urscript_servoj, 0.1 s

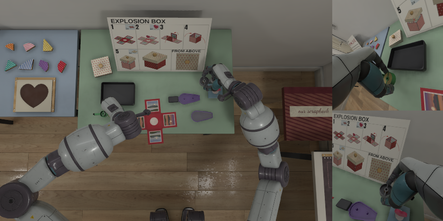R joints 87 30 -26 97 -127 83 -140, 870 -129 98, -3 46 -89, 100 7 0, 23, tips 21 28 153, 23 85 155, 9 56 79. L joints 143 51 -107 114 63 -101 94, 729 293 80, -16 20 -97, -79 -62 0, 20, tips 21 -30 153, 23 -87 154, 8 -54 84. Torso joints 270. Base. Camera 592 54 1317, 12 0 -99, -2 -100 0
servoj([1.5125, 0.5184, -0.4501, 1.6989, -2.2177, 1.4525, -2.4506]) # right
rq_move(207) # right
set_thumb([0.021, 0.028, 0.153]) # right
set_index([0.023, 0.085, 0.155]) # right
set_middle([0.009, 0.056, 0.079]) # right
servoj([2.4951, 0.8852, -1.8727, 1.9941, 1.0977, -1.7613, 1.6339]) # left
rq_move(212) # left
set_thumb([0.021, -0.030, 0.153]) # left
set_index([0.023, -0.087, 0.154]) # left
set_middle([0.008, -0.054, 0.084]) # left
set_torso([0.270])
set_base([0.000, 0.000, 0.0000])

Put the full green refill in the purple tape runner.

rq_move(239) # right
set_thumb([0.022, 0.035, 0.152]) # right
set_index([0.024, 0.078, 0.154]) # right
set_middle([0.009, 0.056, 0.080]) # right
servoj([2.5003, 0.8936, -1.8575, 2.0255, 1.0649, -1.6910, 1.5109]) # left
rq_move(245) # left
set_thumb([0.022, -0.041, 0.151]) # left
set_index([0.024, -0.076, 0.152]) # left
set_middle([0.008, -0.054, 0.080]) # left
